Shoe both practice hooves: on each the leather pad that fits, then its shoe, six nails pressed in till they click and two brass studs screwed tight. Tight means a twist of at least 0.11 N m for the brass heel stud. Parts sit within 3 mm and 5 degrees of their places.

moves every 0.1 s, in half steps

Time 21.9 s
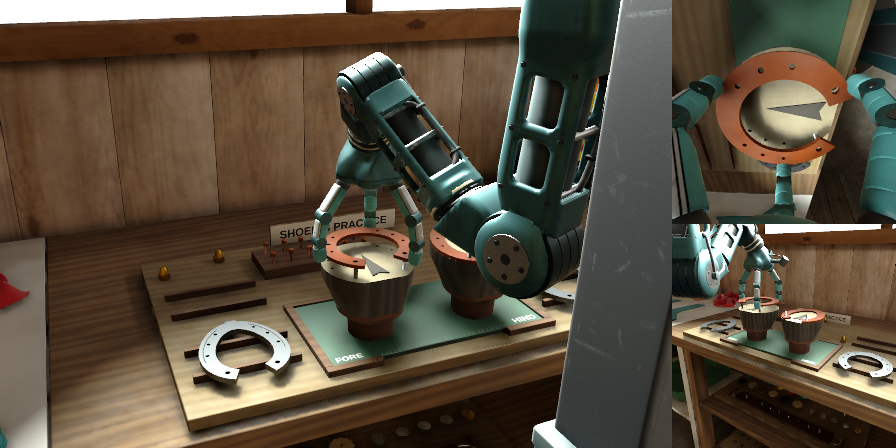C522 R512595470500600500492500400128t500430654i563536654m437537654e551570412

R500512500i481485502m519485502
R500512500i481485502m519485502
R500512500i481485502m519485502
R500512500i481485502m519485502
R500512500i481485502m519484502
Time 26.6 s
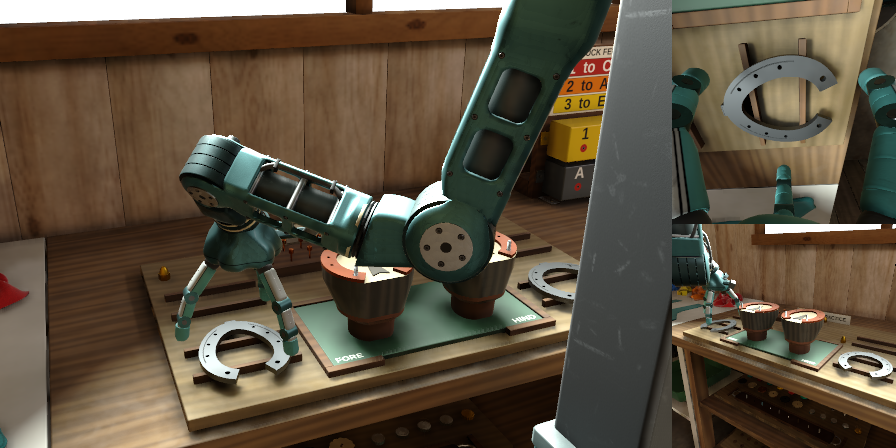C522 R471614448500600500479500402148t500416652i573542653m427542653e530566415

R501538499t500502500i498499500m502499500
R499540499500498500500t500503501i496498501m504498501
R499536499t500509502i488493503m512493503
R501528499t500503499i499499499m501499499
R501514499t500505498i497498498m503498498
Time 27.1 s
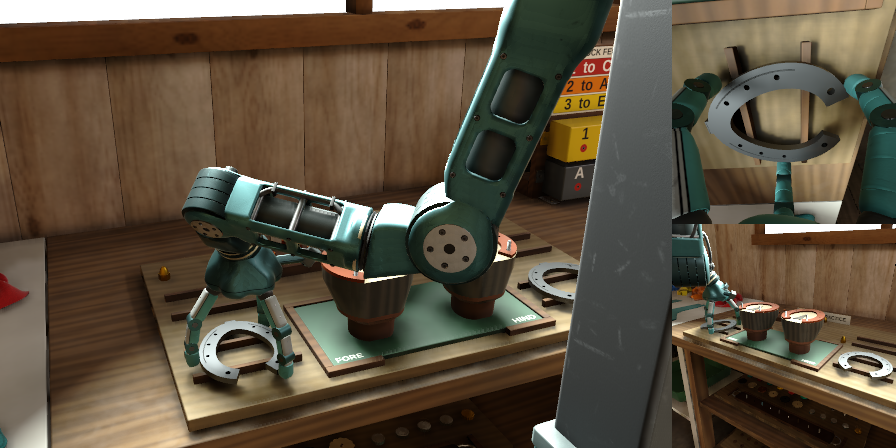C522 R471623448500600500479500402129t500426654i562536655m437536655e531567414

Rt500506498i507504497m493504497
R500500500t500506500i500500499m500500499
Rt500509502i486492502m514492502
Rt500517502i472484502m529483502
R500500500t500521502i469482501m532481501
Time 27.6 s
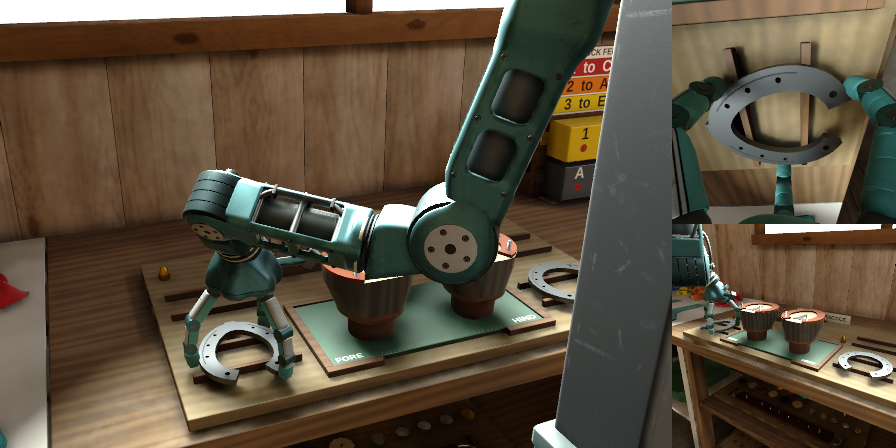C522 R471623448500600500479500402124t500432653i560535654m437536653e531567414

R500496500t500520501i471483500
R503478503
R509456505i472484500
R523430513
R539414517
